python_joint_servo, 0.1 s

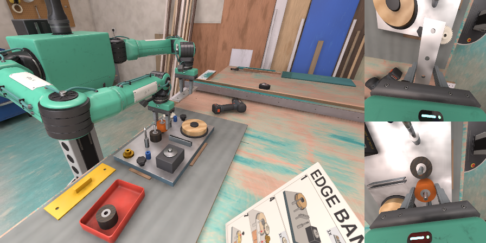R joints 85 9 -93 101 84 -87 3, 474 81 885, -1 0 -100, -100 1 1, 51. L joints 87 67 -82 123 -88 95 -35, 473 320 967, 0 0 -100, -100 0 0, 43. Torso joints 593. Base. Camera 891 -487 1317, -41 75 -51, 88 48 -1
right.servo_j([1.479, 0.149, -1.626, 1.758, 1.470, -1.522, 0.049])
right.gripper.move(0.051)
left.servo_j([1.520, 1.170, -1.438, 2.139, -1.543, 1.655, -0.603])
left.gripper.move(0.043)
torso.move(0.593)
base.move(0.000, 0.000, 0.000)

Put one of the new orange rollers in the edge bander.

right.servo_j([1.461, 0.151, -1.644, 1.755, 1.447, -1.503, 0.048])
right.gripper.move(0.041)
left.servo_j([1.522, 1.170, -1.437, 2.140, -1.541, 1.657, -0.602])
left.gripper.move(0.033)
